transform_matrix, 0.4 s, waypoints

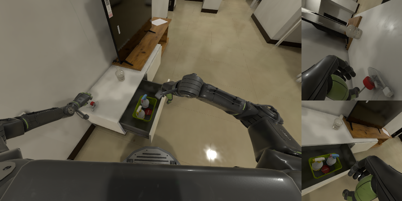R 418 -69 690, -1 0 -100, 94 35 -1, 34, tips 15 22 125, 21 71 126, 4 71 125, -13 72 121, -27 74 109. L 522 504 483, 44 33 -83, -86 43 -28, 26, tips 15 -26 124, 21 -67 125, 4 -68 125, -13 -68 122, -27 -70 109. Base. Camera 93 4 1138, 57 2 -82, 4 -100 0
right matrix: -0.347 0.938 -0.007 0.418 0.938 0.347 -0.003 -0.069 -0.001 -0.008 -1.000 0.690; gripper: 0.034; thumb: 0.015 0.022 0.125; index: 0.021 0.071 0.126; middle: 0.004 0.071 0.125; ring: -0.013 0.072 0.121; little: -0.027 0.074 0.109
left matrix: -0.263 -0.859 0.439 0.522 -0.841 0.427 0.331 0.504 -0.472 -0.282 -0.835 0.483; gripper: 0.026; thumb: 0.015 -0.026 0.124; index: 0.021 -0.067 0.125; middle: 0.004 -0.068 0.125; ring: -0.013 -0.068 0.122; little: -0.027 -0.070 0.109
base: 0.000 0.000 0.000

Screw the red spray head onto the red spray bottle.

right matrix: -0.347 0.938 -0.006 0.418 0.938 0.347 -0.003 -0.069 -0.001 -0.007 -1.000 0.690
left matrix: -0.264 -0.858 0.440 0.523 -0.835 0.432 0.341 0.508 -0.482 -0.278 -0.831 0.481; thumb: 0.014 -0.027 0.124; index: 0.021 -0.067 0.126; little: -0.028 -0.070 0.109
